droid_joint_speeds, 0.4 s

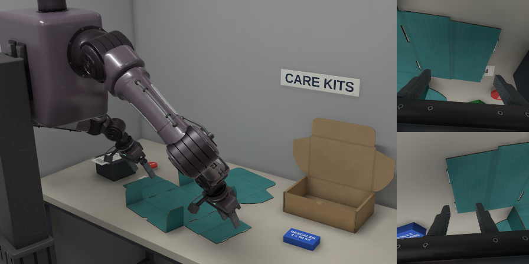R joints 13 54 -57 98 -17 -39 86, 441 -238 53, 46 7 -89, 3 100 9, 44. L joints -12 31 -13 96 -27 -44 51, 452 252 56, 45 -9 -89, 2 100 -9, 110. Torso joints 911. Base. Camera -514 -1256 832, 60 73 -33, 77 -64 -3

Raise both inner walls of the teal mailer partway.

[0.00, -0.04, -0.03, -0.07, 0.06, 0.03, -0.05, 0.60, 0.01, 0.00, -0.02, -0.03, 0.03, 0.02, -0.02, 0.00, -0.001, 0.000, 0.000, 0.000]
